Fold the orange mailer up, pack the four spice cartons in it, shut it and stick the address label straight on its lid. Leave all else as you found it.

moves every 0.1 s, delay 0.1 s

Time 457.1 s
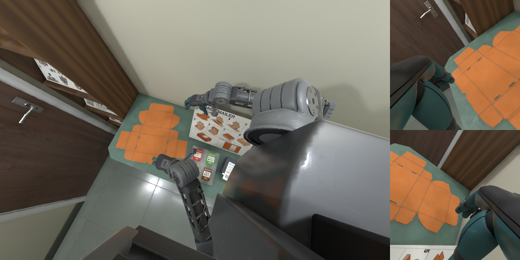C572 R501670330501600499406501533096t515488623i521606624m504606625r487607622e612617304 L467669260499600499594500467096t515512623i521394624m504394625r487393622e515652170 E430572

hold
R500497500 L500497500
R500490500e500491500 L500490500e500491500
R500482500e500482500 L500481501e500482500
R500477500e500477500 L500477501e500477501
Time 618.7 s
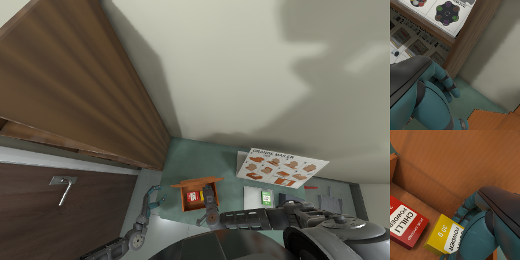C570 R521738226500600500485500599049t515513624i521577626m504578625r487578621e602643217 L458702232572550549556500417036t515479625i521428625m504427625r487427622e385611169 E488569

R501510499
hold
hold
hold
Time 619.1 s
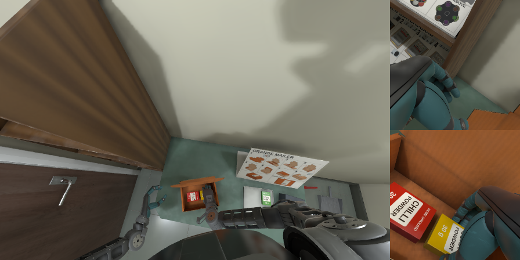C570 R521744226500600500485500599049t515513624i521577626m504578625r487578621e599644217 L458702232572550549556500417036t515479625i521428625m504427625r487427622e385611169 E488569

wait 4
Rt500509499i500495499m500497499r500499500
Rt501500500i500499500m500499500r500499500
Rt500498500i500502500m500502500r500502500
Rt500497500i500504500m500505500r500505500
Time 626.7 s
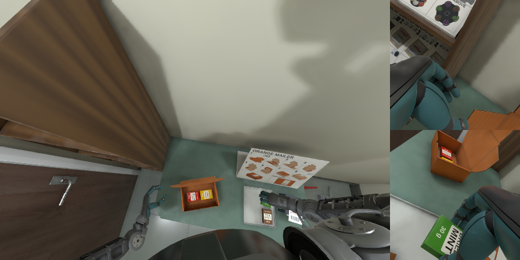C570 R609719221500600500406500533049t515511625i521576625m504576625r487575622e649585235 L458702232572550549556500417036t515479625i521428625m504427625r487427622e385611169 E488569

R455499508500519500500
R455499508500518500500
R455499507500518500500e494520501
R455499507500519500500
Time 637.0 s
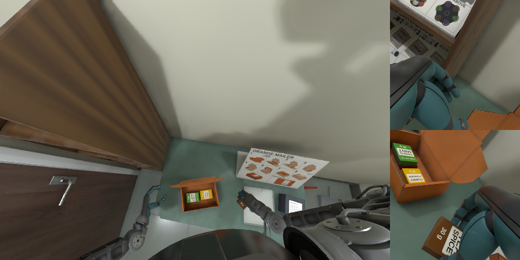C570 R574719221500600500432500574049t515510624i521575625m504574625r487574622e644601233 L458702232572550549556500417036t515479625i521428625m504427625r487427622e385611169 E488569

R454499520500518500500
R451500514500518500500e476537498
R448500504500517500500e471542495
R447501499500516500500e466543490
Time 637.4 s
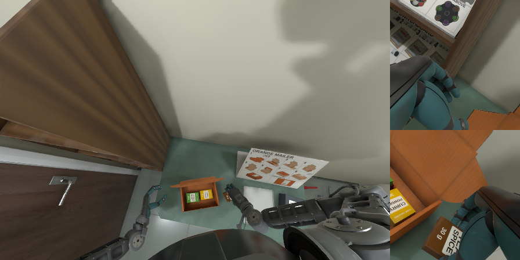C570 R554718228500600500454500589049t515510624i521575625m504574625r487574622e637614232 L458702232572550549556500417036t515479625i521428625m504427625r487427622e385611169 E488569

R446501496500515500500
R446502496500515500500
R451511496500515500500
R458521496500513500500
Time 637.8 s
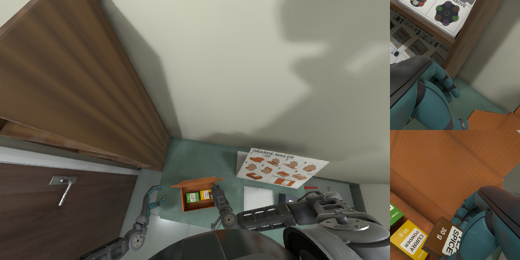C570 R531719226500600499476500597049t515510624i521575625m504574625r487574622e621632226 L458702232572550549556500417036t515479625i521428625m504427625r487427622e385611169 E488569

R473535498501508500500
R489545500e470515496
R499538500500500500500
R500523501
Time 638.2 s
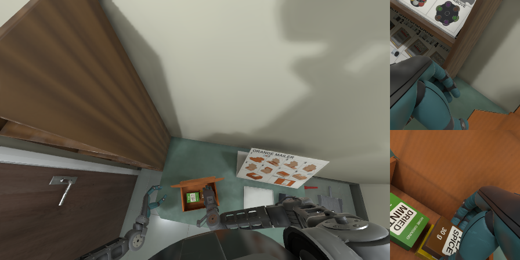C570 R522735226500600501486499599049t515510624i521575625m504574625r487574622e604642220 L458702232572550549556500417036t515479625i521428625m504427625r487427622e385611169 E488569

R500510499
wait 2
Rt500515499i500493499m501495499
Rt500505500i500498500m500498500r500499500
Rt500499500i500501500m500501500r500501500
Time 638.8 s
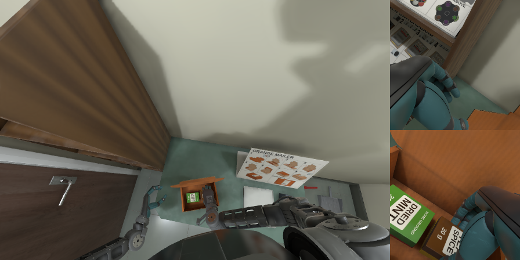C570 R521739226500600500485500599050t515510624i521575625m504575625r487574622e601643220 L458702232572550549556500417036t515479625i521428625m504427625r487427622e385611169 E488569

Rt500497500i500503500m500503500r500504500
Rt500496500i500505500m500505500r500505500
Rt500491500i500514500m500515500r500515500
Rt500495500i500511500m500512500r500512500
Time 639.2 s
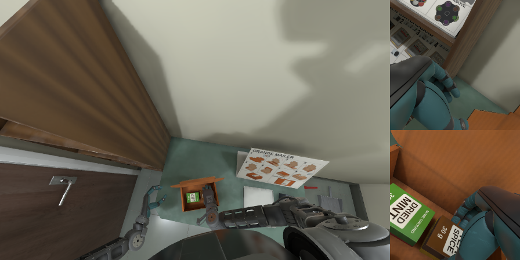C570 R521739225500600500485500599059t515506624i521580625m504579625r487579622e601644220 L458702232572550549556500417036t515479625i521428625m504427625r487427622e385611169 E488569

Rt500499500m500507500
R500498500t500503500
R500486500
R501476500
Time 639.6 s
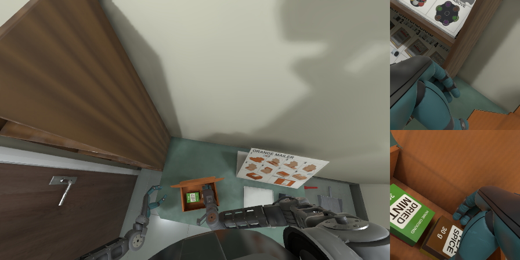C570 R521738225500600500485500599071t515503624i521589625m504589625r487590622e601643220 L458702232572550549556500417036t515479625i521428625m504427625r487427622e385611169 E488569

R501482500
hold
R499499501
hold
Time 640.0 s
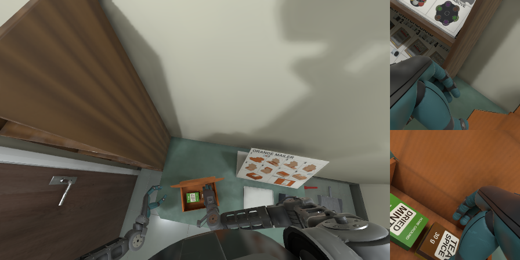C570 R521732225500600500485500599070t515504624i521589625m504589625r487590622e605642220 L458702232572550549556500417036t515479625i521428625m504427625r487427622e385611169 E488569

R500497500
R501480497
R501461494e514493501
R502452493e515492502
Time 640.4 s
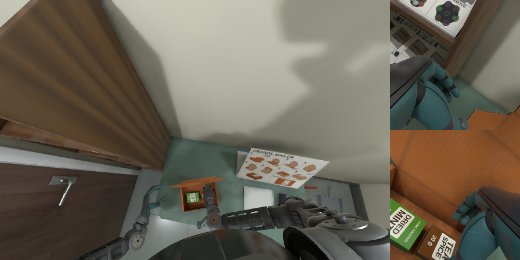C570 R522726225500600500485500599070t515504624i521589625m504589625r487590622e606641220 L458702232572550549556500417036t515479625i521428625m504427625r487427622e385611169 E488569

R501455494
R500472496
R500490498
hold
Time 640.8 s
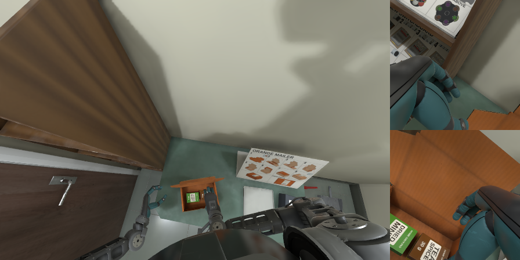C570 R522711223500600500485500599070t515504624i521589625m504589625r487590622e611639220 L458702232572550548556500417036t515479625i521428625m504427625r487427622e385611169 E488569

hold
R500500500
Rt500498500i499503500m500495499r500499499
Rt500493500i497508500m500478491r500483496
Rt500488500i496513500m501459469r501459479
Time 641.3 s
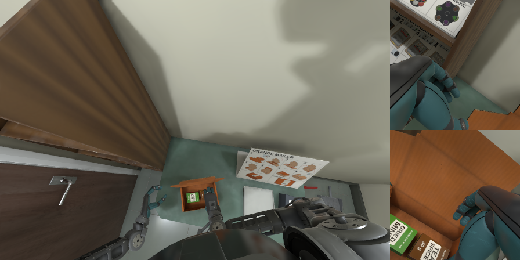C570 R522711223500600500485500599070t515503624i520591625m504585625r487588621e611639220 L458702232572550549556500417036t515479625i521428625m504427625r487427622e385611169 E488569

Rt501487499i496512499m502463456r502455456
Rt500491498i497507498m502481462r503473453
Rt500496499m501495481r502492472
hold
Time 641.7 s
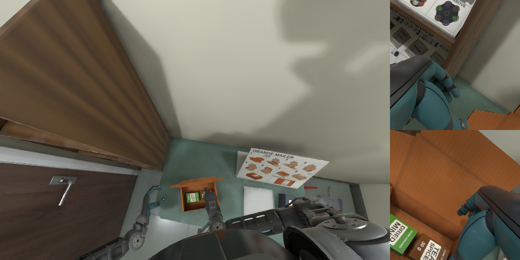C570 R522711223500600500485500599069t515489623i516603625m506544578r490540573e611639220 L458702232572550549556500417036t515479625i521428625m504427625r487427622e385611169 E488569

Rm500500498r500500495
hold
Lt500504501i499495502m500504498r500501499
Lt500514501i498484502m501517487r501513493
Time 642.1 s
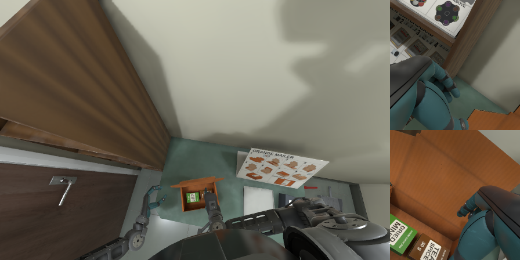C570 R522711223500600500485500599069t515488623i515601625m506544574r490540566e611639220 L458702232572550549556500417037t515479625i521428625m504427625r487427622e385611169 E488569

Lt500524500i496474500m501525471r502529475
Lt500527498i495474497m502522457r502530456
Lt500520497m501511469r502515460
Lm501503482r501503474
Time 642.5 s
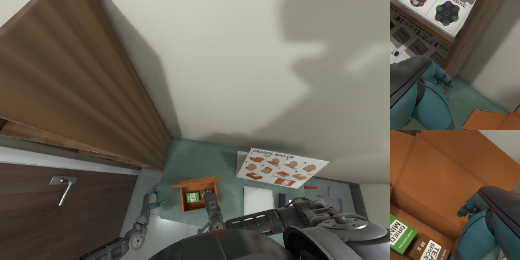C570 R522711223500600500485500599069t515488623i515601625m506544574r490540566e611639220 L458702232572550549556500417065t515506625i516398625m505456586r490460584e385611169 E488569

Lm500500493
Lm500500496r500500495
Lr500500497
hold
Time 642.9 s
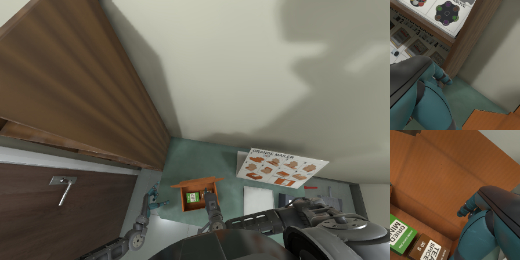C570 R522711223500600500485500599069t515488623i515601625m506544574r490540566e611639220 L458702232572550549556500417072t515512623i515395624m506457574r490460567e385611169 E488569

hold
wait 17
R501484507501499507500t500505501i500495500
R501468514501499515500t500511501i500489500
R503462517501499518500t500515501
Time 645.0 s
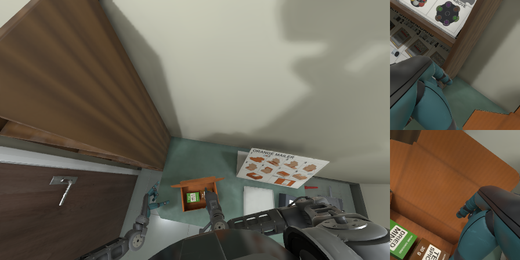C570 R522707224493600501485498599064t515491624i515596627m506544574r490540566e614637221 L458702232572550548556500417072t515512623i515395624m506457574r490460566e385611169 E488569

R501463516502499518500t500513500i500495498
R500463516502498518500t500512500i500491499
R501463517502498519500t500513500i500488500
R502463517502499519500t500512500i500487500
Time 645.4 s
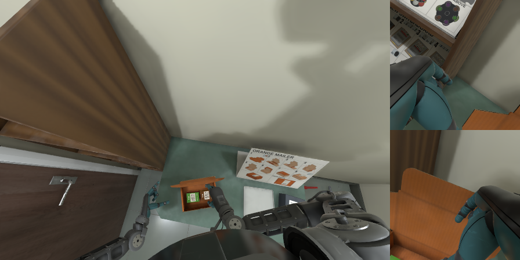C570 R521690231467594502484493598040t515509624i515584625m506544574r490540566e626627227 L458702232572550548556500417072t515512623i515395624m506457574r490460566e385611169 E488569

R500464517502499518500t500510500i500489500
R493470521501499516500t500507500i500495500e513481515
R486479525501499512500t500501500i500497500
R475491530501500507500t500502500
